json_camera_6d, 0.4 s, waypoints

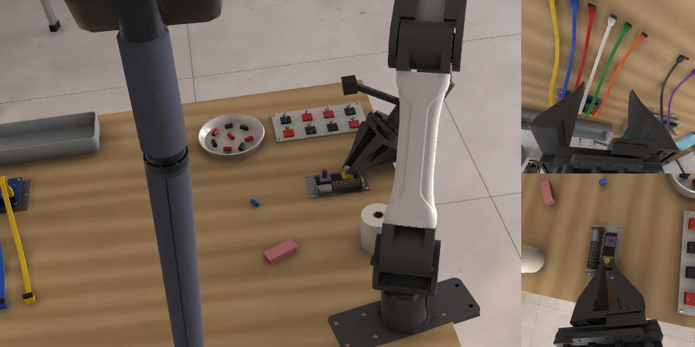R 146 -13 1389, -52 79 32, -41 -56 72, 13. L -485 59 1240, 4 76 65, -96 21 -18, 75. Camera 925, -8 -76 -65
{"right": {"position": [0.146, -0.013, 1.389], "rotation": [-0.749, -0.248, -0.614, -0.406, -0.561, 0.722], "gripper": 0.013}, "left": {"position": [-0.485, 0.059, 1.240], "rotation": [0.273, 0.613, -0.741, -0.961, 0.209, -0.181], "gripper": 0.075}}

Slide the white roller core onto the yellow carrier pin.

{"right": {"position": [0.144, -0.017, 1.383], "rotation": [-0.748, -0.255, -0.613, -0.405, -0.556, 0.726], "gripper": 0.025}, "left": {"position": [-0.484, 0.059, 1.241], "rotation": [0.273, 0.613, -0.741, -0.961, 0.209, -0.181], "gripper": 0.075}}
